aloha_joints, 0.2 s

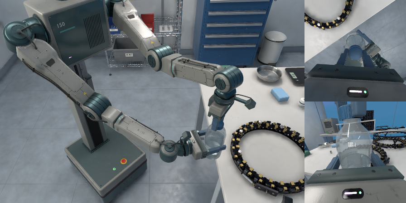R joints 46 -16 35 -94 49 -100, 817 136 169, 48 88 0, 88 -48 0, 78. L joints 71 -10 38 -3 -108 -164, 809 122 269, 0 0 -100, 13 -99 0, 40. Torso joints 850. Camera 1066 -444 933, -54 49 -68, 70 71 -3
[1.235, -0.169, 0.656, -0.059, -1.890, -2.871, 0.36, 0.801, -0.273, 0.617, -1.644, 0.852, -1.746, 0.71, 0.850]

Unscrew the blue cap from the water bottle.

[1.236, -0.169, 0.657, -0.058, -1.893, -2.391, 0.27, 0.789, -0.278, 0.640, -1.653, 0.830, -1.740, 0.62, 0.850]
